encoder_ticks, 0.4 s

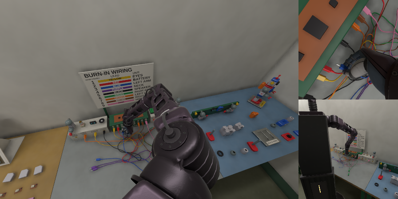R joints 53 54 -104 73 -93 32 -16, 443 -309 63, 57 47 -68, -57 -37 -73, 6, tips 12 30 104, 20 48 106, 5 49 105, -8 36 47, -18 35 43. Torso joints 833. Base. Head -60 46. Camera 91 -73 795, 35 -60 -72, -87 -50 0
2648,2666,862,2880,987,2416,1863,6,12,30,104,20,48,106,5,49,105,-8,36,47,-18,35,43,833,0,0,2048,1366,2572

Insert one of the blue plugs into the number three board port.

2644,2662,869,2861,1000,2412,1846,0,14,42,100,18,40,103,5,43,102,-8,36,47,-18,35,43,833,0,0,2048,1368,2573
